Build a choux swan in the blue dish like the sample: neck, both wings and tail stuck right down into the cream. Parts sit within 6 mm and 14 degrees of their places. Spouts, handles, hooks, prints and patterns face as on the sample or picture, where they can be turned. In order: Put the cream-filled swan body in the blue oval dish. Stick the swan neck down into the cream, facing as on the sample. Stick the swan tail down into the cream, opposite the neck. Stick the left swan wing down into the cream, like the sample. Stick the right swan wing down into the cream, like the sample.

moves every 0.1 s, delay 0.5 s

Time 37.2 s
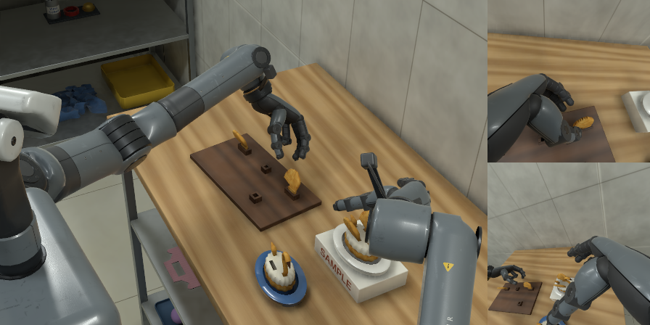C538 R549682456459559570590511543096t517487622i529606624m506607625r482607621e533685330 L525738557508570429422460452040t517482623i526425624m506425624r487460566e443698513

L502510487t500495500i500504500
L503509486t500496500i500504500m500505500
L503510486t500496500i500504500m500505500
L503510487t500496500i500504500m500505500
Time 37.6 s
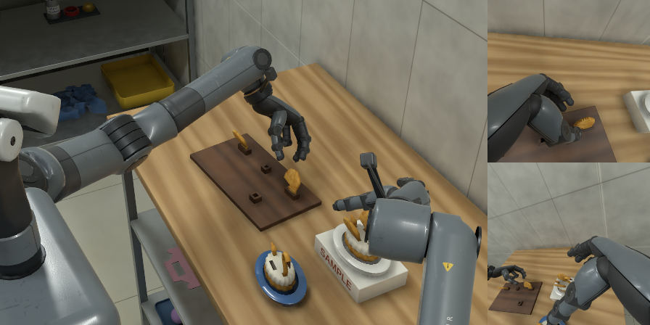C538 R549682456459559570590511543096t517487622i529606624m506607625r482607621e533685330 L525739556508570429422460452036t517479623i526427624m506427624r487460566e442700513

L503508489t500496500i500504500m500505500
L502505492t500496500i500504500m500505500
L500503496t500496500i500504500m500505500
Lt500496500i500504500m500505500
